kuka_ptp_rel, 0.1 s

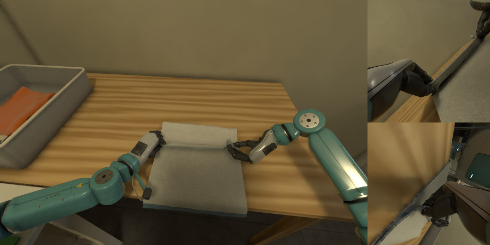R joints 44 30 -25 87 91 -90 -157, 528 -128 35, 50 71 -50, -86 38 -33, 0, tips 16 39 125, 22 51 126, 5 50 125. L joints 34 48 -62 121 -37 -43 82, 522 123 33, 64 -23 -73, -69 25 -68, 0, tips 14 -39 125, 22 -50 126, 5 -53 127. Torso joints 221. Base. Head 6 46. Camera 185 8 495, 69 7 -72, 10 -99 0

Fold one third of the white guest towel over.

R: PTP_REL {A1 -0.26, A2 -0.02, A3 -0.03, A4 -0.07, A5 -0.10, A6 0.16, A7 -0.26}
L: PTP_REL {A1 -0.22, A2 0.00, A3 -0.03, A4 0.11, A5 -0.05, A6 -0.07, A7 0.07}
